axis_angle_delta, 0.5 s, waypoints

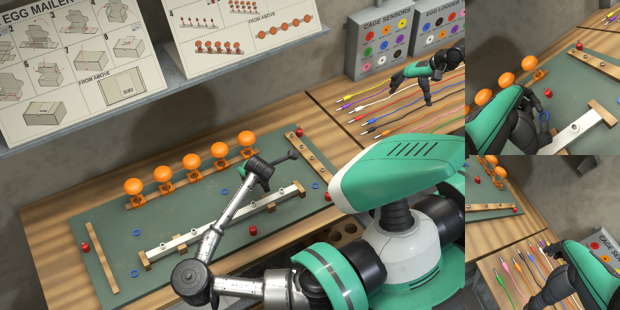R 496 -420 182, 1 1 -100, 93 38 1, 96, tips 15 -12 123, 21 106 124, 4 106 125, -13 107 122, -28 104 102. L 537 96 77, -2 -14 -99, -98 18 -1, 8, tips 18 -30 107, 18 -62 108, 6 -44 64, -10 -41 58, -21 -41 52. Base. Camera -400 635 1306, 63 -31 -71, -51 -86 -9

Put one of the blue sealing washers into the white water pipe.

right position: 0.0 0.0 0.1; rotation: -0.84 -0.52 -0.12 0.1; thumb: 0.0 0.0 0.0; index: 0.0 0.0 0.0; ring: 0.0 0.0 0.0; little: 0.0 0.0 0.0
left position: -3.5 7.3 0.3; rotation: -0.97 0.23 0.00 5.1; gripper: 0.0; thumb: 0.0 -0.6 -0.3; index: 0.1 0.7 -0.3; middle: 0.0 -0.1 -0.1; ring: -0.1 -0.3 -0.2; little: 0.0 -0.1 -0.2
base: 0.0 0.0 0.0
